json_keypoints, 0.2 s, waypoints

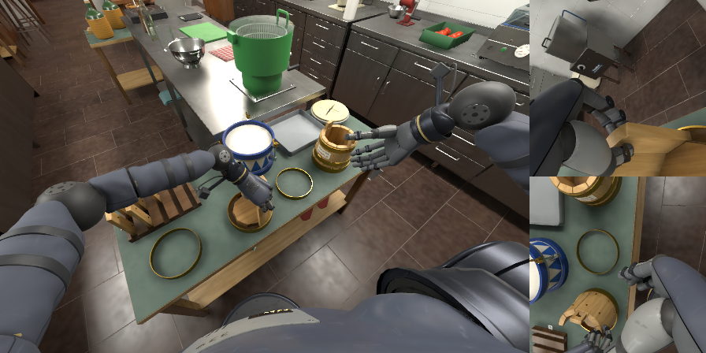R 414 -320 1176, 40 80 -45, 15 -54 -83, 96, tips 15 -12 123, 21 106 124, 4 106 125, -13 107 122, -28 104 102. L 432 -88 943, 10 -28 -96, 82 57 -8, 12, tips 15 -32 124, 24 -59 126, 7 -59 125, -10 -43 56, -22 -42 51. Base. Head -14 53. Camera 122 -18 1528, 58 -14 -80, -24 -97 0
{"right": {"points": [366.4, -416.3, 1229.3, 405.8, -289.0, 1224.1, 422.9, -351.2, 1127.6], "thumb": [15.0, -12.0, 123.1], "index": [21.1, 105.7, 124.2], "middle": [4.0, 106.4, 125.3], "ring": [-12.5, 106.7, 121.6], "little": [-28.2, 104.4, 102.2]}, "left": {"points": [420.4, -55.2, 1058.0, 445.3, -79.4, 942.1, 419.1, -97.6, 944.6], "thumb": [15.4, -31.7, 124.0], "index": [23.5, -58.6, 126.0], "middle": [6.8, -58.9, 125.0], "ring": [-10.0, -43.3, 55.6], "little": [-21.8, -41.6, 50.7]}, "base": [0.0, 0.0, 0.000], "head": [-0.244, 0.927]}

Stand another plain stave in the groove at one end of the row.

{"right": {"points": [366.5, -416.1, 1229.3, 405.9, -288.9, 1224.1, 422.9, -351.0, 1127.6], "index": [21.1, 105.6, 124.3], "middle": [3.9, 106.3, 125.3], "ring": [-12.6, 106.7, 121.6], "little": [-28.2, 104.3, 102.2]}, "left": {"points": [420.4, -55.2, 1057.8, 440.4, -82.8, 942.3, 424.0, -94.2, 944.0], "thumb": [15.4, -30.7, 124.0], "index": [23.5, -59.6, 126.0], "middle": [6.8, -59.9, 125.0], "ring": [-10.2, -43.6, 55.4], "little": [-21.3, -41.6, 50.8]}}
